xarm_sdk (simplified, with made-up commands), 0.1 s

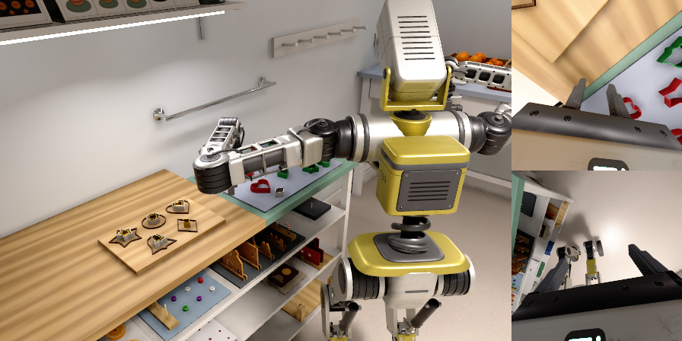R 336 -224 201, 0 0 -100, 0 -100 0, 110. L 221 466 72, 0 0 -100, 99 -17 0, 39. Base. Camera -902 410 722, 88 -2 -47, -3 -100 -3
right.set_servo_cartesian([336.2, -223.7, 201.0, -180.0, 0.0, -0.1])
right.set_gripper_position(850)
left.set_servo_cartesian([221.5, 466.3, 71.8, 179.9, -0.2, 80.3])
left.set_gripper_position(300)
base.move(0.0, 0.0, 0.0)

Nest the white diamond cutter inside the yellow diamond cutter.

left.set_servo_cartesian([241.6, 418.3, 71.7, 180.0, 0.0, 86.3])
base.move(-0.1, 0.0, 0.0)
